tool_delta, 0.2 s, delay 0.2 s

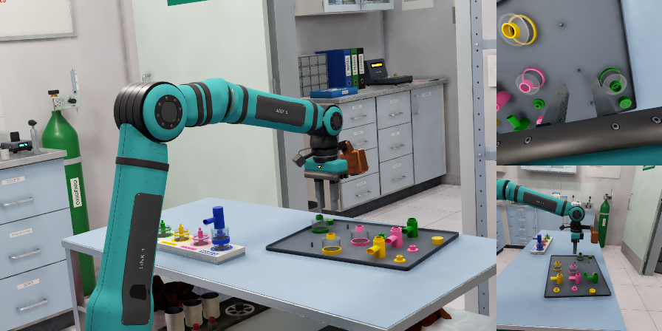R 173 436 1788, -1 100 0, -71 -1 71, 34. Camera 530, -1 17 98, 100 8 0

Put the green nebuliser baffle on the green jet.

R444402507501500500500
